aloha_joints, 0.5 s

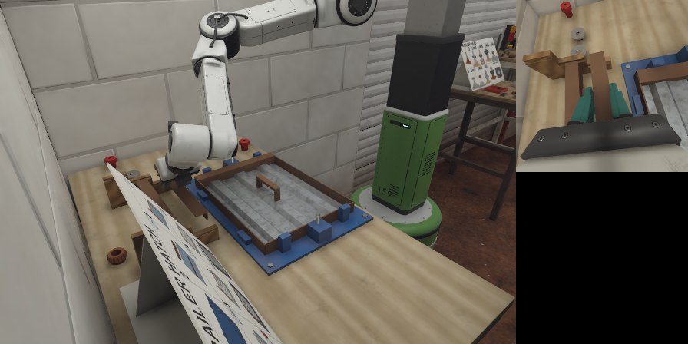R joints 22 83 -123 85 68 -98 -20, 888 -49 80, 0 -71 -71, -100 0 0, 30. Torso joints 520. Base. Camera 1095 696 493, -47 -74 -48, -83 55 -4
[0.387, 1.456, -2.151, 1.481, 1.194, -1.715, -0.350, 0.32, 0.520, 0.000, 0.000, 0.000]

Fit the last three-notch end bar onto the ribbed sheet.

[0.420, 1.567, -2.150, 1.812, 1.111, -1.744, -0.339, 0.00, 0.515, 0.000, 0.000, 0.000]
